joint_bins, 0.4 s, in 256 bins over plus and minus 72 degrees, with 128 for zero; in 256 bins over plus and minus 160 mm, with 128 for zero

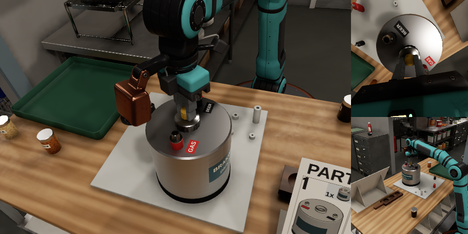R joints -2 12 72 0 96 19, 767 29 243, 0 0 -100, 28 96 0, 24. Base. Camera 1112 295 652, -54 -47 -70, -57 82 -11

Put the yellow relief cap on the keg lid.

128 128 128 128 128 210 0 128 128 128
